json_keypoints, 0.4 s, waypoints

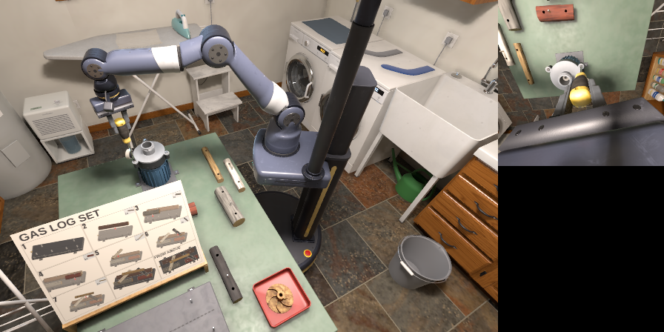R 636 156 1127, 0 1 -100, 76 65 1, 31. Base. Camera 197 848 1724, 0 -68 -74, -100 -4 5
{"arm": {"points": [636.4, 155.2, 1247.3, 617.0, 139.4, 1127.2, 655.9, 172.6, 1127.4]}, "base": [0.0, 0.0, 0.000]}

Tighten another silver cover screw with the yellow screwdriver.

{"arm": {"points": [641.7, 155.1, 1245.3, 621.1, 161.2, 1125.4, 661.3, 150.4, 1125.2]}}
